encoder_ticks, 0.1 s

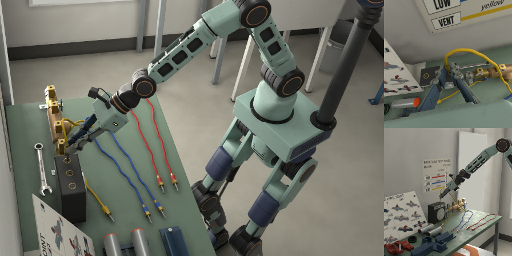R joints 9 28 -5 105 28 1 -24, 688 -166 1063, 70 -20 -69, -28 -96 -1, 14. Torso joints 393. Camera 1224 813 2307, -50 -49 -71, -78 61 13
2152,2364,1988,3247,2362,2056,1778,14,393

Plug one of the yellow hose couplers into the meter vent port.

2164,2377,2003,3246,2360,2043,1777,8,393
